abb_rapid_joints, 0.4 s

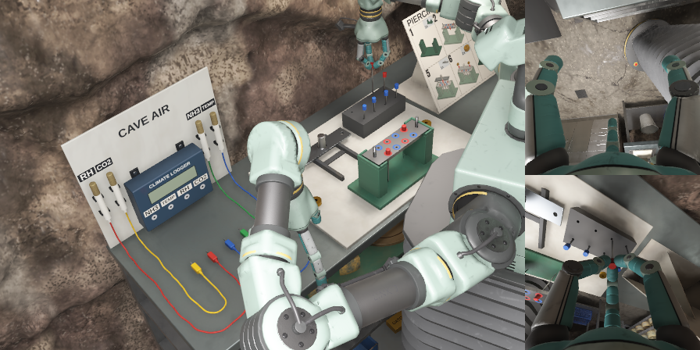R joints 87 61 -77 70 -137 122 -101, 522 -515 186, 0 0 -100, -39 -92 0, 6, tips 0 -12 146, 10 5 146, -9 5 146. L joints 122 64 -86 127 -109 135 -72, 324 299 346, 0 0 -100, 0 -100 0, 142, tips 0 82 147, 71 -41 147, -71 -41 147. Torso joints 428. Base. Camera -70 863 1159, 45 -59 -67, -86 -50 -14
T_ROB_R: MoveAbsJ [86.6,61.4,-77.4,70.2,-136.9,121.7,-100.7], vmax, fine, tool0;
T_ROB_R: g_MoveTo 6.3;
T_ROB_R: Set_thumb [0.0,-11.5,145.9];
T_ROB_R: Set_index [10.2,5.3,145.8];
T_ROB_R: Set_middle [-9.0,5.2,146.1];
T_ROB_L: MoveAbsJ [121.6,64.4,-86.4,127.3,-109.2,135.0,-72.5], vmax, fine, tool0;
T_ROB_L: g_MoveTo 142.1;
T_ROB_L: Set_thumb [0.0,82.0,146.6];
T_ROB_L: Set_index [71.1,-41.1,146.5];
T_ROB_L: Set_middle [-71.1,-41.0,146.5];
Set_torso [427.8];
Set_base [0.0,0.0,0.0];

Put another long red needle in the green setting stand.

T_ROB_R: MoveAbsJ [102.0,63.3,-85.1,79.6,-137.7,134.7,-115.8], vmax, fine, tool0;
T_ROB_R: g_MoveTo 0.0;
T_ROB_R: Set_thumb [0.0,-0.2,140.0];
T_ROB_R: Set_index [-4.7,-2.8,136.4];
T_ROB_R: Set_middle [5.1,-3.8,136.7];
Set_base [0.0,-0.3,0.0];
